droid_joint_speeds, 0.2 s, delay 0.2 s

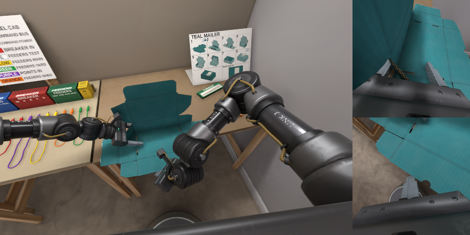R joints 79 2 -121 127 -44 -57 -37, 331 42 3, 30 48 -82, 79 -61 -7, 0. L joints 80 42 -122 99 -5 11 -119, 520 127 20, 14 -79 -60, -99 -14 -5, 78. Torso joints 781. Base. Camera 125 -9 612, 63 -7 -77, -11 -99 0

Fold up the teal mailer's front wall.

[0.27, 0.13, 0.19, -0.01, -0.04, 0.36, -0.01, 1.00, 0.00, 0.00, 0.00, -0.01, 0.00, 0.00, 0.00, 0.29, 0.000, 0.000, 0.000, 0.00]
